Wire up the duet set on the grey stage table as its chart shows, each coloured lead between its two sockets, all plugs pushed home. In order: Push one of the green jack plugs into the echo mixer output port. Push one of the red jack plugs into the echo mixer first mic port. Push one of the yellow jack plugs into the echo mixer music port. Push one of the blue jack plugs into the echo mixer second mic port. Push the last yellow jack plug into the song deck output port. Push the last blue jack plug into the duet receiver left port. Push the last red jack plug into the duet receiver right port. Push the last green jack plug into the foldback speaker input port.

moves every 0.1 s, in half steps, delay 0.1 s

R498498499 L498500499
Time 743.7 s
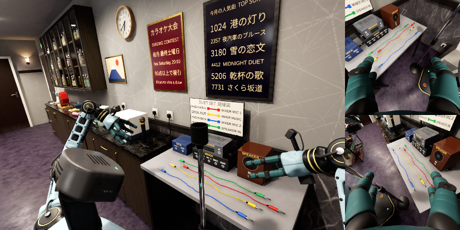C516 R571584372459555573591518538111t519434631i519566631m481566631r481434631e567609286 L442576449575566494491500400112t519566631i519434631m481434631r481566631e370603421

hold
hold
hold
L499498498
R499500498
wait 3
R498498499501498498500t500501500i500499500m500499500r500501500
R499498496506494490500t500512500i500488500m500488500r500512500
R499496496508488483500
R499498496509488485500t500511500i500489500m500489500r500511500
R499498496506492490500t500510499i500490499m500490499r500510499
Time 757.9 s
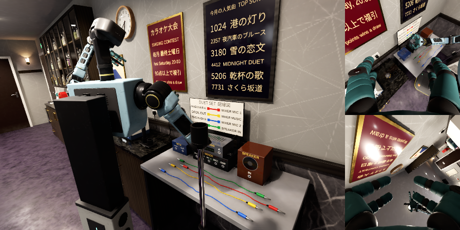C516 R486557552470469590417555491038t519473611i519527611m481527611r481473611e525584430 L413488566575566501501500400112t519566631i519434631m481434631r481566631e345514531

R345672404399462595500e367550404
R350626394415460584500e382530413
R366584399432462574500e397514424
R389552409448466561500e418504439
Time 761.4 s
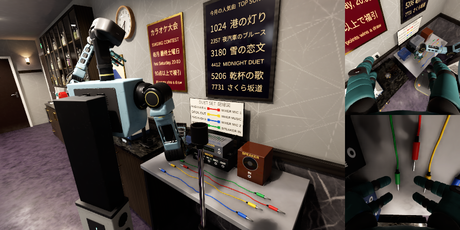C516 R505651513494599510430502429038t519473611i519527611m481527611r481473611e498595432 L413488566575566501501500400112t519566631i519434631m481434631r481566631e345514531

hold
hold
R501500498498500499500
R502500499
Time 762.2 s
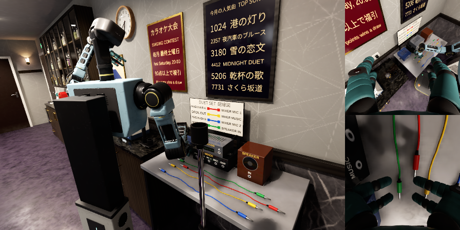C516 R510652510500600499429500429034t519475610i519525610m481525610r481475610e498594434 L413488566575566501501500400112t519566631i519434631m481434631r481566631e345514531

R507562511t500505499i500496499m500496499r500504499
R506560507t500504500i500495500m500495500r500505500
R502550501t500504498i500495497m500495497r500505497
R502532499t500501500i500498500m500498500r500502500
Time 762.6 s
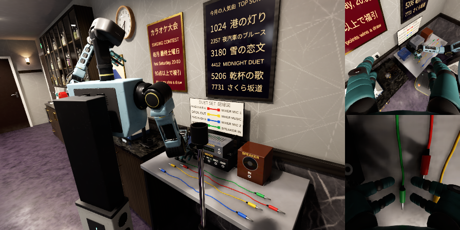C516 R511660512500600499429499429026t519479609i519522609m481522609r481478609e498594438 L413488566575566501501500400112t519566631i519434631m481434631r481566631e345514531

hold
hold
hold
hold
Rt500503500i500497500m500497500r500503500
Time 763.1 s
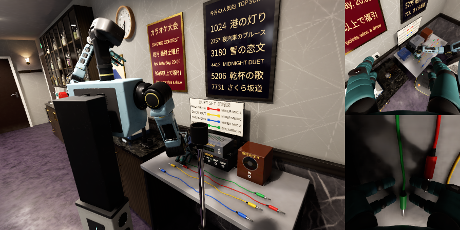C516 R511664513500600500429500429022t519481609i519519609m481519609r481481609e498594439 L413488566575566501501500400112t519566631i519434631m481434631r481566631e345514531

Rt500505500i500495500m500495500r500505500
hold
Rt500505500i500495500m500495500r500504500
Rt500504501i500495501m500495501r500504501
Rt500504501r500504501
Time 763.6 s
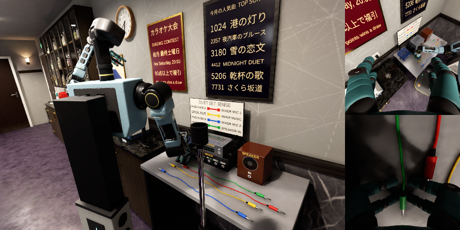C516 R511664513500600500429500429014t519485609i519515609m481515609r481485608e498594438 L413488566575566501501500400112t519566631i519434631m481434631r481566631e345514531

Rt500505500i500495500m500501500r500499500
Rt500505500i500495500r500499500
Rt500505500i500495500
R501502498t500505500i500495500
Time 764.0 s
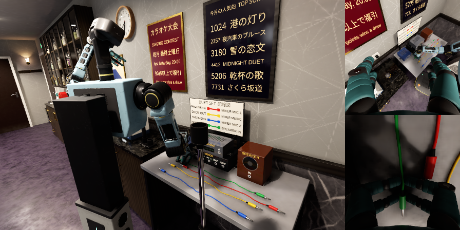C516 R511664513500600500429500429001t519492609i519509609m481514609r481486609e498594438 L413488566575566501501500400112t519566631i519434631m481434631r481566631e345514531

Rt500505500i500495500
Rt500502499i500499499
Rt500505495i500491493m500492495r500509495
Rt500511490i500483485m500483488r500517487
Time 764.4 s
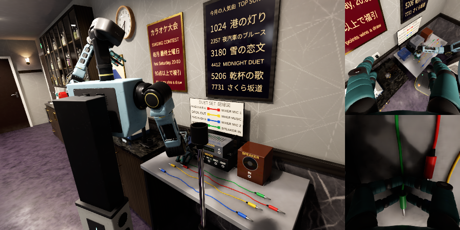C516 R511664513500600500429500429000t519494610i519508610m481514609r481485609e498593439 L413488566575566501501500400112t519566631i519434631m481434631r481566631e345514531

Rt500515485i500478477m500478480r500522479
Rm500480481r500520480
Rm500481482r500520481
Ri500480479
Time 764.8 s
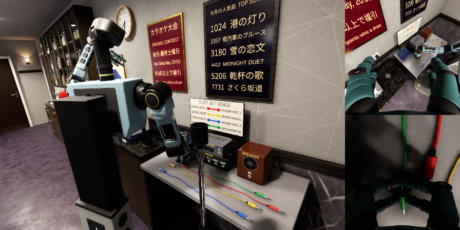C516 R511664513500600500430500429000t519495608i519506608m481511607r481488608e498594438 L413488566575566501501500400112t519566631i519434631m481434631r481566631e345514531

Rt500514487
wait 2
R501474498
R500446494502502499500
R508406481512512499500e494510454
R514376465525524500500e487512421
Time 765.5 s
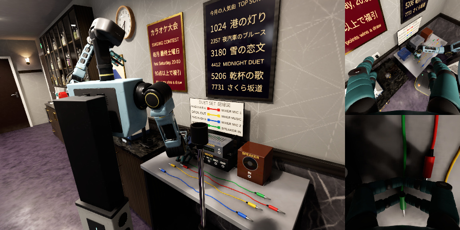C516 R511663512500600500429500429000t519495608i519506608m481511607r481488608e499594438 L413488566575566501501500400112t519566631i519434631m481434631r481566631e345514531

R521352445539536498500e479512390
R527340431548542496500e473506375
R535336421552550493500e462500371
R543342412549558491500e452492380
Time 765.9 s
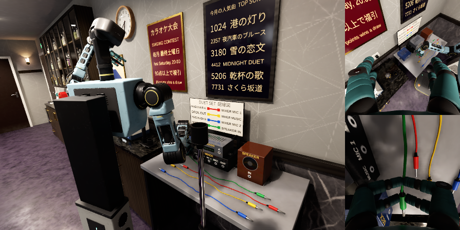C516 R513641507502599517420512442000t519495608i519506608m481511607r481488608e496596423 L413488566575566501501500400112t519566631i519434631m481434631r481566631e344514531

R556366405541568491500e442486397
R568398397530578496500e433484416
R577440393519588503500e429486442
R584478393511594510500e430490469
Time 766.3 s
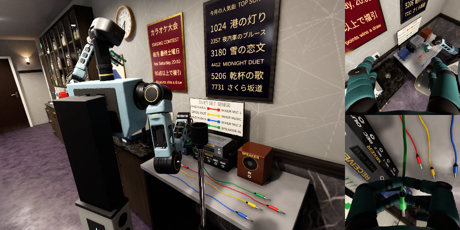C516 R519621496513592536408525470000t519495608i519506608m481511607r481488608e488594405 L413488566575566501501500400112t519566631i519434631m481434631r481566631e345514531

R587522397500598516500e439496497
R586560403492598523500e457504524
R580598417483590529500e481512544
R571624432476580533500e505516559
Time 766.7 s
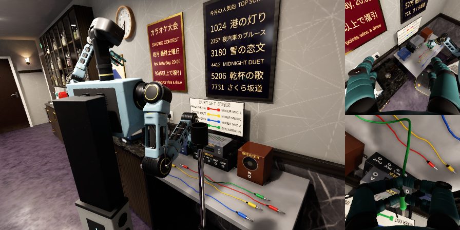C516 R534619478525592530404518523000t519495608i519506608m481511607r481489608e478593403 L413488566575566501501500400112t519566631i519434631m481434631r481566631e345514532

R560638445473568538500e528518567
R554640455473560538500e543516569
R546628463477550537500e550512565
R540612473481540532500e553508561
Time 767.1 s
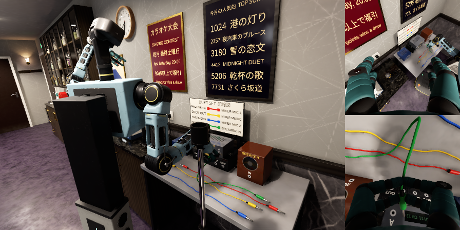C516 R544639469514599510418506557000t519495608i519506608m481511607r481489608e481595412 L413488566575566501501500400112t519566631i519434631m481434631r481566631e345514532

R536586488487526522500
R532562504493516512500
R521536509
hold
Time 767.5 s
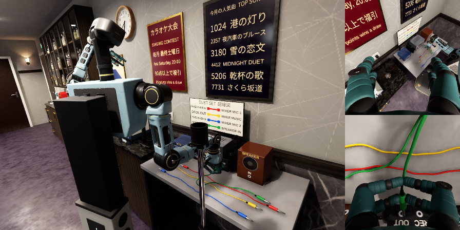C516 R549653466501600500428501569000t519495608i519507608m481511607r481489608e488596420 L413488566575566501501500400112t519566631i519434631m481434631r481566631e345514531

hold
R502500499502500499500
hold
hold
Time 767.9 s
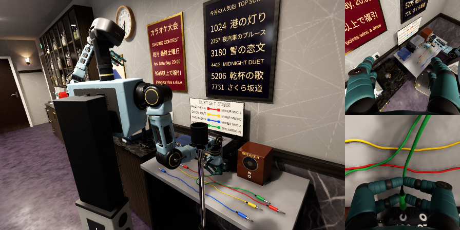C516 R551657467500600499430501571000t519495608i519507608m481511607r481489608e490596422 L413488566575566501501500400112t519566631i519434631m481434631r481566631e345514531

hold
hold
R499500498
hold
hold
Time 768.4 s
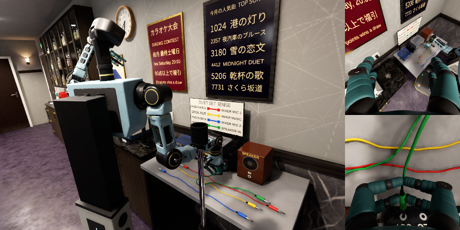C516 R551657467500600500430500571000t519495608i519507608m481511607r481489608e490596422 L413488566575566501501500400112t519566631i519434631m481434631r481566631e345514531

hold
R504506507500504500500
R510512514500510500500
R515512519
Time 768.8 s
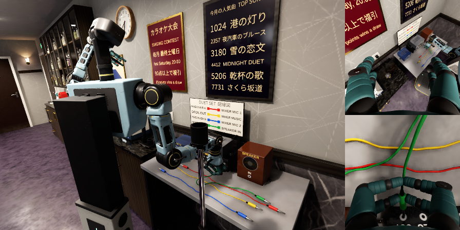C516 R551657467500600500430500571000t519495608i519507608m481511607r481489608e490596422 L413488566575566501501500400112t519566631i519434631m481434631r481566631e345514531

R520506520
R522502521
R525500523
R525498523
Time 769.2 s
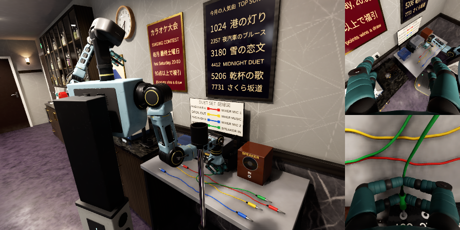C516 R554658471500600499433500574000t519495608i519507608m481511607r481489608e493596425 L413488566575566501501500400112t519566631i519434631m481434631r481566631e345514531

R525498523
R527498524
R525498524
R522498519
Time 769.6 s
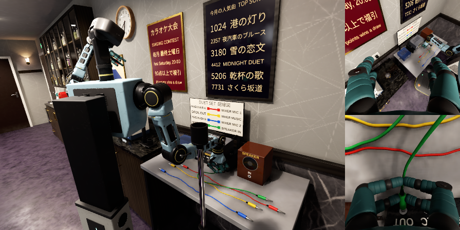C516 R557658474500600499433500574000t519495609i519507608m481511607r481488608e497595428 L413488566575566501501500400112t519566631i519434631m481434631r481566631e345514532

hold
R507500504
R499500498i500479479 L504500499
R497498495
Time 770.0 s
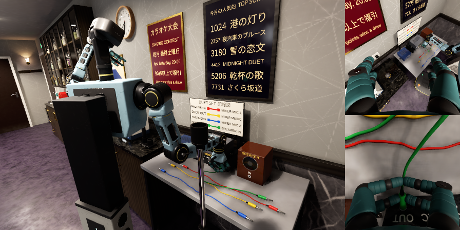C516 R559658476500600500433500574000t519495609i519507608m481511607r481488608e499595430 L413488566575566501501500400112t519566631i519434631m481434631r481566631e345514532

R497498495
R497500495
hold
hold
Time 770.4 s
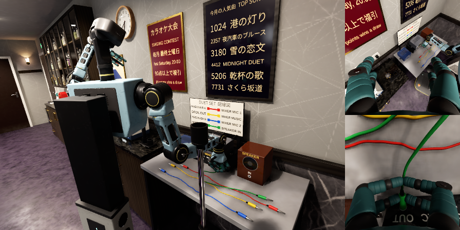C516 R559658476500600500433500574000t519495609i519507608m481511607r481488608e498595429 L414488566575566501501500400112t519566631i519434631m481434631r481566631e345514532

Ri500480479
R497500497t500508491i500486486m500486488r500515487
Rt500495498i500500496m500498498r500503497
Rt500487500i500511500m500508501r500493501
Rt500485502i500514502m500509502r500492502
Ri500515503m500509502r500492501
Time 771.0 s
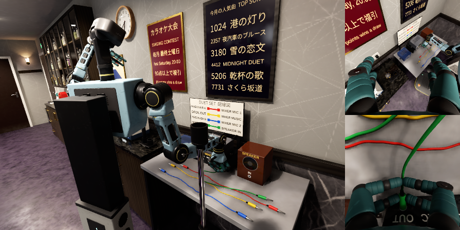C516 R559658475500600500433500574001t519491607i519508607m481513607r481487608e498595429 L414488566575566501501500400112t519566631i519434631m481434631r481566631e345514531

Rt500495501i500508501m500505501r500495501
R502498499t500499500i500502500m500501500r500499500
R499494498t500495500i500505500m500505500r500495500
R495474495t500493503i500507503m500507503r500493503
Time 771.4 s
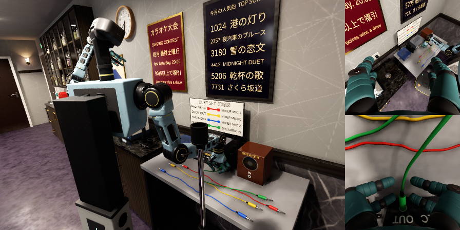C516 R558658475500600500433500574025t519480609i519521609m481520609r481480609e498595429 L413488566575566501501500400112t519566631i519434631m481434631r481566631e345514531

R484454488503496495500
R460446482509478479500i500504502r500496502
R432448478517458462500e400506408
R408458481525436452500
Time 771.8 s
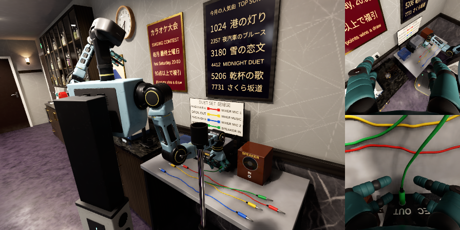C516 R557653474503600501431501572037t519473612i519527612m481527612r481473612e495596426 L414488566575566501501500400112t519566631i519434631m481434631r481566631e345514531

R396464488529422447500
R398470504527412454500
R404476521521404461500
R416484541511402470500e500470413
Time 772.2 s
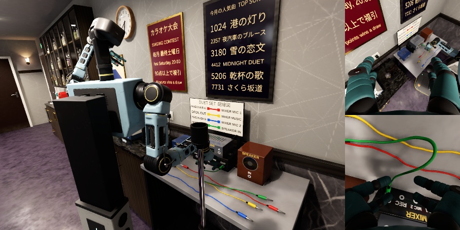C516 R543647472525595519411515544038t519473612i519527612m481527612r481473612e478594406 L413488566575566501501500400112t519566631i519434631m481434631r481566631e345514531

R425492555500402477500e533482446
R432498563490406486500e559496480
R434504565482408494500e579506508
R433512561470414504500e589516541
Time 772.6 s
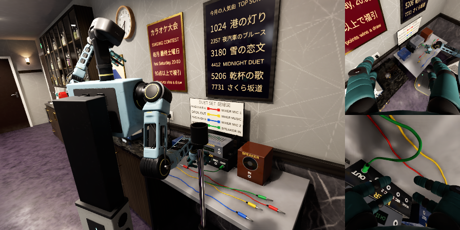C516 R531645480525591534404527496038t519473612i519527612m481527612r481473612e480590395 L413488566575566501501500400112t519566631i519434631m481434631r481566631e345514532

R436520554460420513500e589522570
R439524545450428515500e582522592
R449524536446438516500e569518604
R460518527452450513500
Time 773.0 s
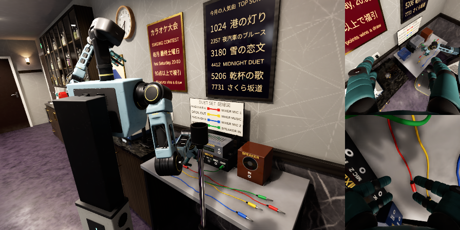C516 R522648488511596526412522457038t519473612i519527612m481527612r481473612e492593403 L413488566575566501501500400112t519566631i519434631m481434631r481566631e345514532

R472512520463462508500
R482506511476476504500
hold
hold
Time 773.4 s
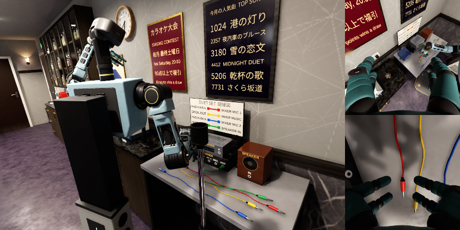C516 R515651492501600504426503432038t519473612i519527612m481527612r481473612e499595416 L413488567575566501501500400112t519566631i519434631m481434631r481566631e345514531

hold
hold
hold
hold
hold
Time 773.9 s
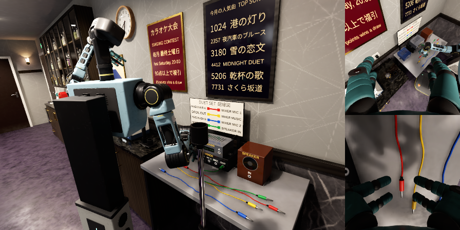C516 R515651493500600500429500430038t519473612i519527612m481527612r481473612e500595417 L413488566575566501501500400112t519566631i519434631m481434631r481566631e345514531

R499500498
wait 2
R501526498501500502500t500502498i500497498m500498498r500503498
R506550498
R506566498t500502498i500497498m500498498r500503498
R506566498t500503498i500497498m500497498r500503498
